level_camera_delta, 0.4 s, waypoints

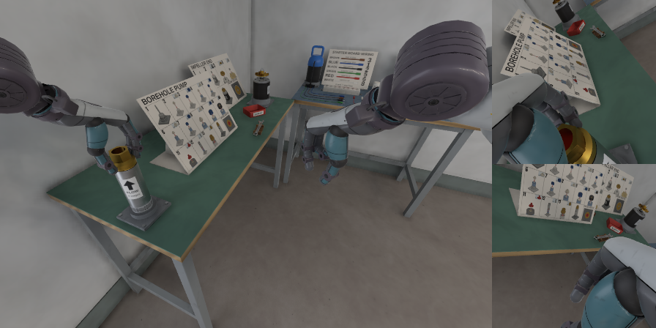R 158 282 354, -1 100 -1, -36 0 93, 16, tips 21 33 153, 23 84 155, 9 54 93. L -308 295 417, 0 100 0, -24 0 -97, 50, tips 23 -22 153, 35 -91 154, 9 -92 155. Base. Camera 493, 0 60 80, 100 0 0

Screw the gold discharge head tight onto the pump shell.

R500500500500500500499t500500500i500499500m500500500 L498502500500564498485t499479496i499510498m500511497 B500500500
